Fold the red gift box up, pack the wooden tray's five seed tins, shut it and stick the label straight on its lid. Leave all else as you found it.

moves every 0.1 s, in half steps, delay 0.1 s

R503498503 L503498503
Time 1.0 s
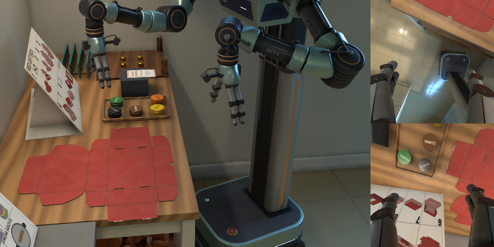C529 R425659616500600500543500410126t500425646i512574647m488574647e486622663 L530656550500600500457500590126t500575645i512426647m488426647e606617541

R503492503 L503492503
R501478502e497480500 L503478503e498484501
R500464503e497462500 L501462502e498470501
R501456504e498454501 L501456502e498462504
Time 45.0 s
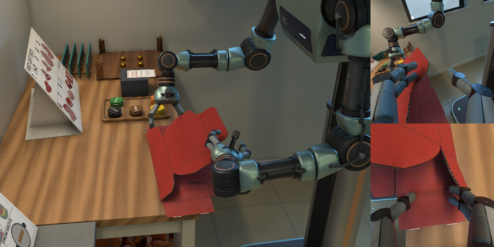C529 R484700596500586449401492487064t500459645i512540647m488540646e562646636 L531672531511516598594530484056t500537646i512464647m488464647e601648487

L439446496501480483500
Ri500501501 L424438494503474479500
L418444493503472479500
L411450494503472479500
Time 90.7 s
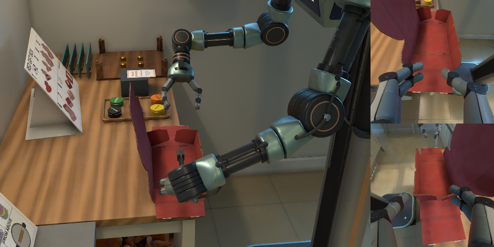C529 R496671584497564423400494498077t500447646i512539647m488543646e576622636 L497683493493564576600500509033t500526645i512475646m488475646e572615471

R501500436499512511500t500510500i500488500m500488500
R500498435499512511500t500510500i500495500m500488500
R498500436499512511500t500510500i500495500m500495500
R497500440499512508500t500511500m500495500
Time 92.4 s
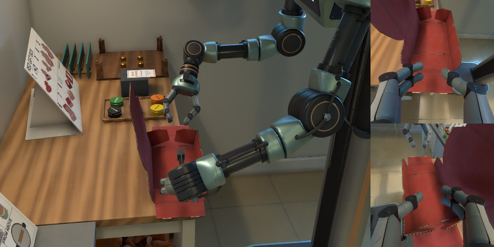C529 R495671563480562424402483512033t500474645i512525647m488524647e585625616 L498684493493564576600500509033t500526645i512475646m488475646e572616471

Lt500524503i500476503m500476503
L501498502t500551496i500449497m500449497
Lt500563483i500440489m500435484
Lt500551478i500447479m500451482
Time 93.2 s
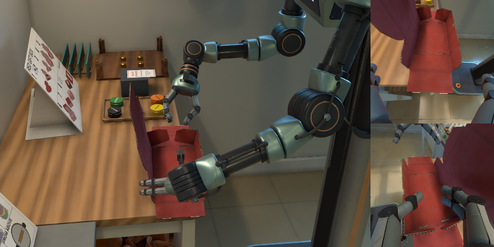C529 R495672563480562424402483512034t500474645i512525646m488525647e585625616 L497684493493564576600500509126t500599629i512400630m488400630e572616471

R502502496 Lt500502498
R497530471503500500500
R491558450507498499500
R493568451510496497500
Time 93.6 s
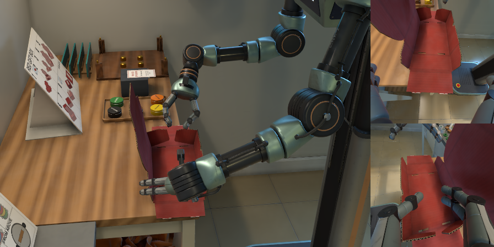C529 R494676559480563425402483512034t500474645i512525646m488525647e585625613 L498683493493564576600500509126t500602626i512400630m488400630e572616471

R495566470516496497500
R500564484520496496500
R503560495520494496500
R503556500520494496500
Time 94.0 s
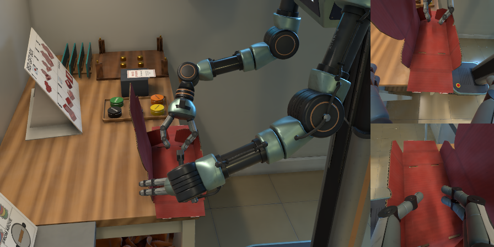C529 R493691553484572432401484506034t500474645i512525646m488525647e578624605 L497684493493564576600500509126t500602626i512400630m488400630e572616471

R503550500517496496500
R502538499512498498500
R500526500507500499500
R503520503
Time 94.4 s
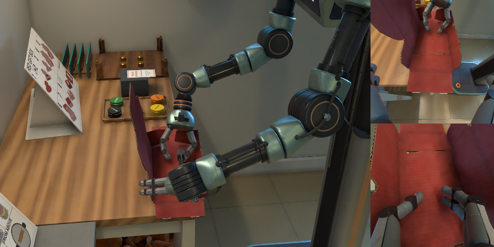C529 R493700553488579440401486502034t500474645i512525646m488525647e572622602 L498683493493564576600500509126t500602626i512400630m488400630e572616471

hold
Rt500499501
Rt500502500i500497499m500497499
Rt500506499i500494499m500495499 L498506504
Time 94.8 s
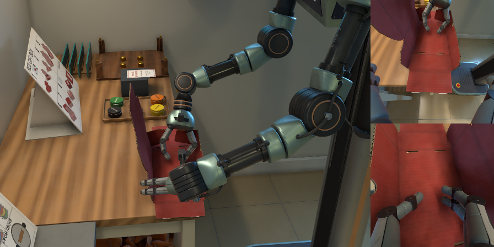C529 R493700553488579440401487502034t500474644i512525646m488525646e571622602 L498683493493564576600500509126t500602626i512400630m488400630e571615471

Rt500508499i500493499m500493499 L496530519
Rt500509499i500494499m500492499 L494554536
Ri500497499 L492554546
Rt500501500i500501500m500497501 L496544548
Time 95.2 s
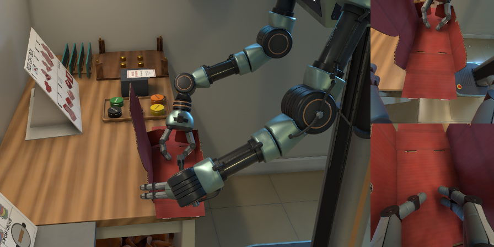C529 R492700552487579440401485502021t500482643i512518645m488521644e571622602 L497691498493564577600500509126t500602626i512400630m488400630e568615475

Rt500497501i500503501m500500502 L496530545
Rt500495501i500504501m500502502 L498518541
Rt500495502i500504501m500502502 L501508526
Rt500495502m500502502 L501502510
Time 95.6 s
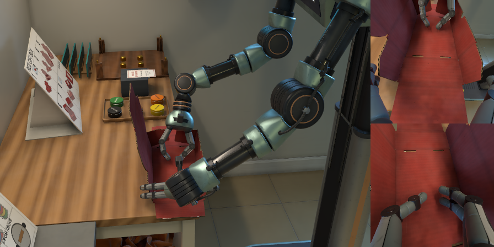C529 R492701552486579440401484502022t500482643i512521646m488521644e571622601 L496698507493564576600500509126t500602626i512400630m488400630e563615480

Rt500494502m500502502
Ri500502500m500503502
Lt500496504i500505503m500505503
Rt500493502 Lt500488510i500513508m500513508
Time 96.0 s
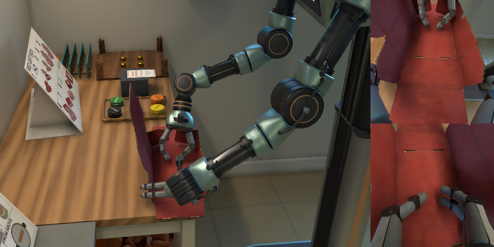C529 R492700552486579440401484502024t500482643i512523646m488521645e571622602 L496698507493564576600500509126t500602626i512400630m488400630e563615481

Lt500488510i500513509m500513509
Lt500485511i500499499m500512508
Lt500493505m500512508
L500500503t500501499m500514508
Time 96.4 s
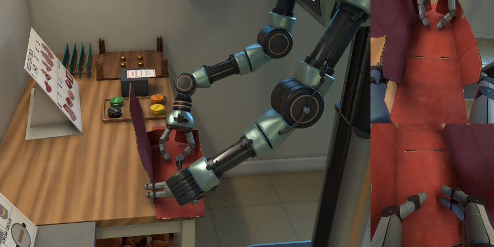C529 R492700552486579440401485502024t500481643i512524646m488521645e571622602 L496698507493564576600500509126t500588638i512407635m488414640e563615481

Lt500494503i500502502m500504502
Li500504503m500501500
L501498504t500493504i500504503m500500499
Lt500497501i500503501m500502500
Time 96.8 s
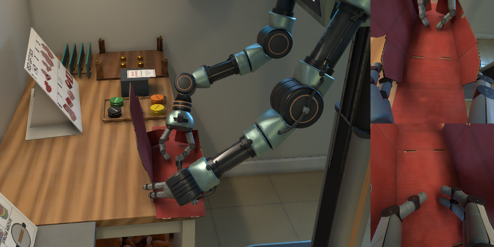C529 R492700552486579440401485502024t500481643i512524646m488521645e571622602 L496698507493564576600500509126t500583640i512407635m488421643e563615481

Lm500503501
L500498506t500499501i500503501m500504502
Lm500504502
L500500506
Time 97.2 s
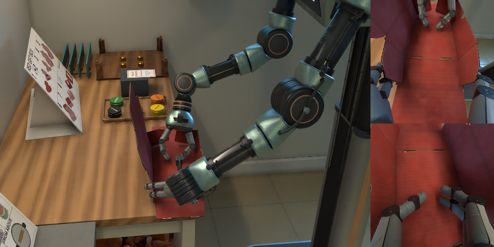C529 R492700552486579440401485502024t500481643i512524646m488521645e571622602 L496698508493564576600500509126t500582641i512411636m488423644e563615481

Lt500496502i500503502m500505502
Li500503502m500505502
L501498504t500496502i500503502m500505502
Lt500497502m500504502
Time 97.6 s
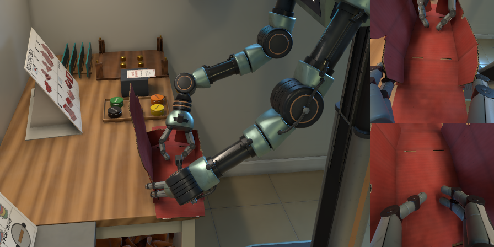C529 R492700552486579440401485502024t500481643i512524646m488521645e571622602 L496698508493564576600500509126t500579642i512414638m488426645e563615481

L500500506t500497502i500502501
L500500506t500497502i500502501m500503502
Lt500497502i500502502m500504502
hold
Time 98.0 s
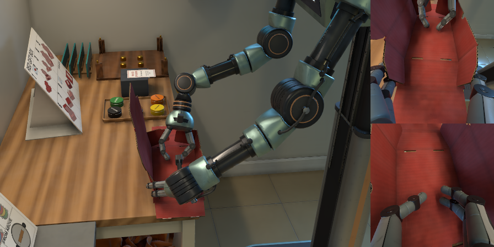C529 R492700552486579440401485502024t500481643i512524646m488521645e571622602 L496698508493564576600500509126t500577644i512416639m488428647e563615482

Lt500497502i500502502m500504502
Lt500495502i500504502m500505502
Lt500495502i500505502m500506502
Lt500495501i500505502m500507502
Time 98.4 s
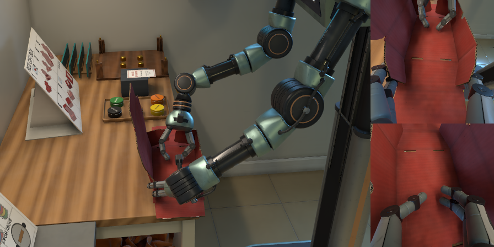C529 R492700552486579440401485502024t500481643i512524646m488521645e571622602 L496698509493564576600500509126t500574646i512419642m488431648e563615482

Lt500495501i500504502m500507502
Lt500495502i500504502m500508502
Lt500495502i500505503m500509502
Lt500491501i500508504m500512501
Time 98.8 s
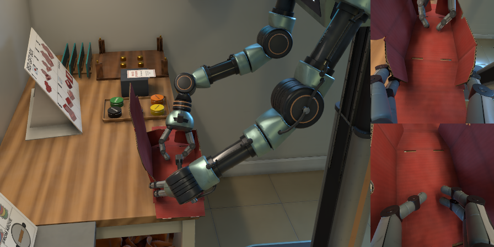C529 R492700552486579440401485502024t500481643i512524646m488521645e571622602 L496698509493564576600500509121t500569648i512424644m488436650e563615482

Lt500491500i500508503
Lt500491500i500507503m500509500
L500498503t500491500i500507503m500508500
Lt500490500i500509503m500508499
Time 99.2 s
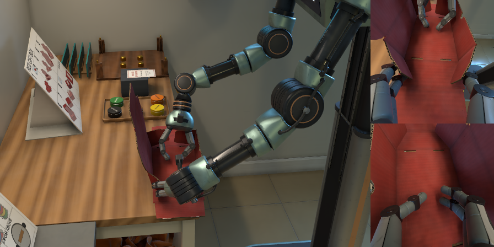C529 R492700552486579440401485502024t500481643i512524646m488521645e571622602 L496698509493564576600500509104t500560648i512431648m488446650e563615482

Lt500490499i500510503m500508499
Lt500489499i500512503m500507499
Lt500489499i500514502m500504499
Lt500490499i500514501m500504499
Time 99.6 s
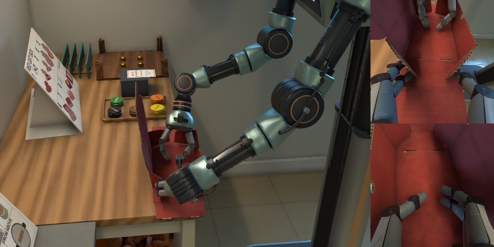C529 R492700552486579440401485502024t500481643i512524646m488521645e571622602 L496698509493564576600500509085t500550647i512440650m488455649e563615482

Li500510499
Lt500497499i500504498m500501499
Lt500501499i500499497m500498498
Lt500500499i500499498m500499499
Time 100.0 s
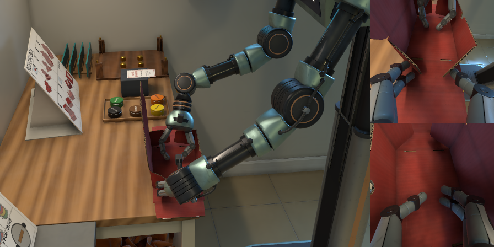C529 R492700552486579440401485502024t500481643i512524646m488521645e571622602 L496698509493564576600500509073t500543646i512448649m488458648e563615482

Lt500498499i500502499m500501499
Lt500496500i500505500m500504500
Lt500495500i500506500m500504500
Lt500495500m500504500
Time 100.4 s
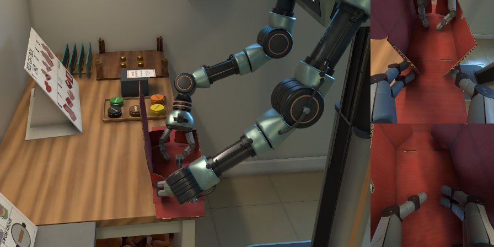C529 R492700552486579440401485502024t500481643i512524646m488521645e571622602 L496698509493564576600500509072t500543645i512448648m488459647e563615482

Lt500495500i500506500m500504500
Lt500495499i500506499m500504499
Lt500495499i500506499m500504499
Lt500495500i500506500m500504500
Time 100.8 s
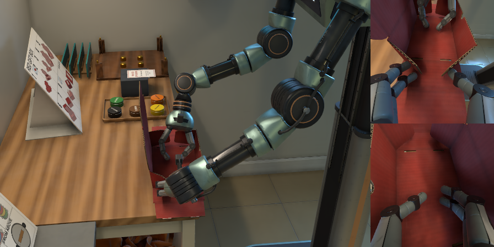C529 R492700552486579440401485502024t500481643i512524646m488521645e571622602 L496698509493564576600500509063t500538645i512452647m488463646e563615482

Lt500494500i500506500m500504500
Li500506500m500504500
Lt500495499i500506500m500504500
Lt500495499i500506500m500504500
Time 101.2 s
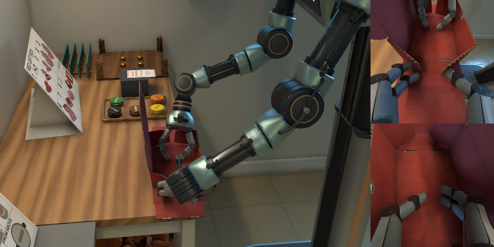C529 R492700552486579440401485502024t500481643i512524646m488521645e571622602 L496698509493564576600500509055t500534645i512456647m488468646e563615482

Lt500495499i500506500m500504500
L500500503t500495500i500506500
Li500506500m500503500
Lt500496500i500506500m500503500
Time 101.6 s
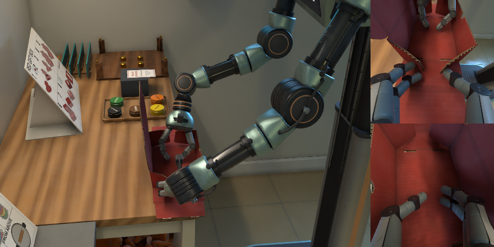C529 R492700552486579440401485502024t500481643i512524646m488521645e571622602 L496698509493564576600500509046t500529644i512460647m488472646e563615482

Li500504499
Lt500496500i500505499m500503500
Lt500496499i500505499m500503499
Lt500496500m500503500
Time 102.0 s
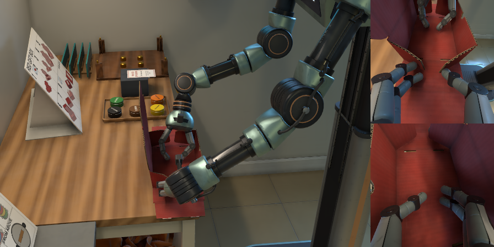C529 R492700552486579440401485502024t500481643i512524646m488521645e571622602 L496698509493564576600500509039t500526645i512463646m488475646e563615482

L498498510t500496500i500504500m500503500
L497498521i500504500
L496498527t500496500i500504500m500503500
L496500529t500496499i500504499m500504499
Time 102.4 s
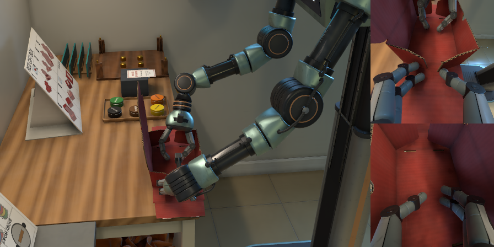C529 R492700552486579440401485502024t500481643i512524646m488521645e571622602 L495698511493564576600500509032t500522644i512468646m488478646e563615483

L496500529t500495499i500505499m500504499
L497498531i500505500
L499498533t500496499i500505500m500503500
L499500533t500499499m500501500
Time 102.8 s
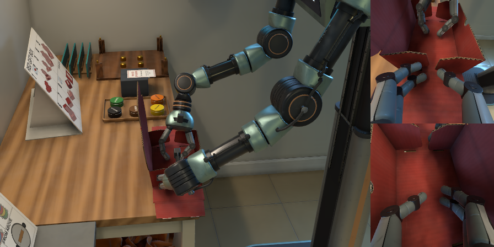C529 R492700552486579440401485502024t500481643i512524646m488521645e571622602 L495698517493564576600500509022t500517644i512473646m488482645e564616486

L499500533t500502500i500501500m500499500
L500498534t500504502i500499501m500497501
L501498526t500504502i500498501m500497501
hold
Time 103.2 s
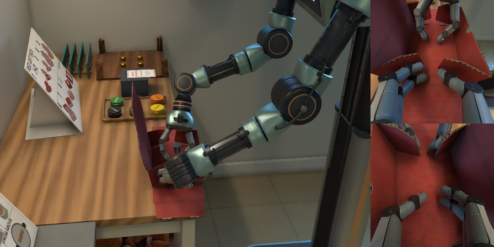C529 R492700552486579440401485502025t500481643i512524646m488521645e571622602 L495698524493564576600500509024t500519644i512474646m488481646e565617490

hold
Lm500499500
Lt500502500i500498500
L500500506t500505501i500496501m500496501
L501500510t500515502i500488501m500486502
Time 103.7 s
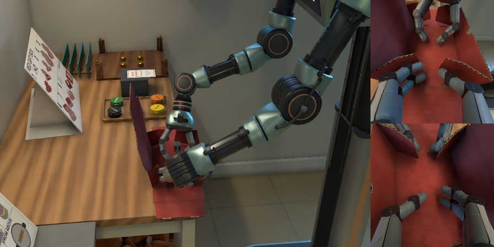C529 R492700552486579440401485502025t500481643i512524646m488521645e571622602 L495698525493564576600500509026t500520645i512474646m488480646e565617490

L499500514t500525501i500481501m500476501
L499500514t500524500i500482500m500477500
L499498514t500520499i500485499
L500498513t500514498i500489498
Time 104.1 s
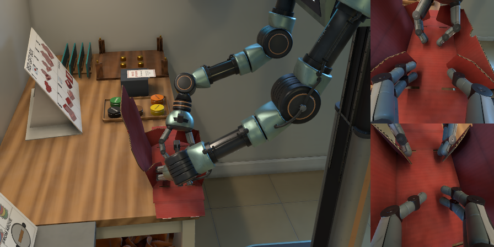C529 R492700552486579440401485502025t500481643i512524646m488521645e571622602 L494698527493564576600500509065t500541646i512459647m488459648e565617492

L501500510t500510498i500492498
Lt500506499i500494499
Lt500503500i500497500
Lt500501500
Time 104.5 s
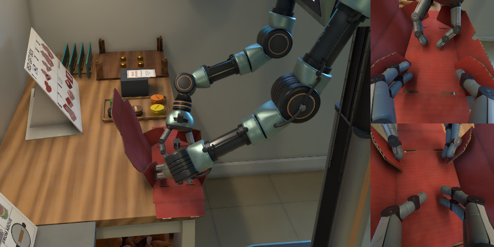C529 R492700552486579440401485502025t500481643i512524646m488521645e571622602 L494698528493564576600500509086t500554644i512449646m488453647e565618493

Lt500499501i500500501
Lt500493501i500504501m500502500
Lt500488501i500508501m500505500
Lt500484500i500512501m500510500
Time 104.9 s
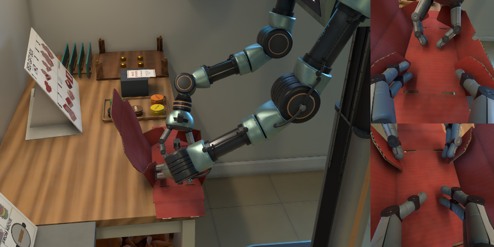C529 R492700552486579440401485502025t500481643i512524646m488521645e571622602 L494698528493564576600500509084t500552645i512449646m488453647e565618493

Lt500485499i500511500m500510499
Lt500493500i500506500m500504500
Lt500502500i500500499m500498500
Lt500507500i500496500m500495500
